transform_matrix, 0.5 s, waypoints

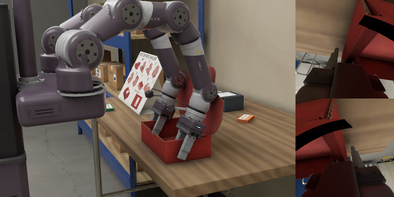R 384 -119 33, -44 1 -90, -2 -100 0, 40. L 392 126 34, -45 2 -89, -3 -100 -1, 40. Base. Camera -133 -1180 494, 35 91 -23, 93 -37 -3
right matrix: 0.899 -0.019 -0.438 0.384 -0.018 -1.000 0.007 -0.119 -0.438 0.002 -0.899 0.033; gripper: 0.040
left matrix: 0.891 -0.032 -0.453 0.392 -0.024 -0.999 0.023 0.126 -0.454 -0.009 -0.891 0.034; gripper: 0.040
base: 0.000 0.000 0.000

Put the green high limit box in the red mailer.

right matrix: 0.918 -0.024 -0.395 0.381 -0.021 -1.000 0.010 -0.120 -0.395 -0.001 -0.918 0.038
left matrix: 0.913 -0.023 -0.408 0.389 -0.018 -1.000 0.015 0.127 -0.408 -0.006 -0.913 0.039
